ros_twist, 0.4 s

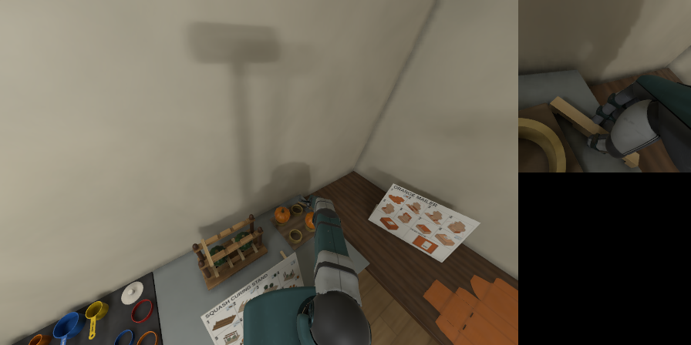R 738 -238 17, 8 14 -99, 84 -55 0, 11, tips 15 31 125, 25 58 126, 6 58 125. Base. Camera 23 166 1033, 73 -6 -68, -8 -100 0

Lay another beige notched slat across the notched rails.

twist: {linear: {x: -0.005, y: 0.015, z: 0.063}, angular: {x: 0.02, y: 0.02, z: 0.00}}
gripper: {position: 0.000}
thumb: {thumb_x: 0.000, thumb_y: 0.000, thumb_z: 0.000}
index: {index_x: 0.000, index_y: 0.000, index_z: 0.000}
middle: {middle_x: 0.000, middle_y: 0.000, middle_z: 0.000}
cmd_vel: {linear: {x: 0.000, y: 0.000}, angular: {z: 0.000}}
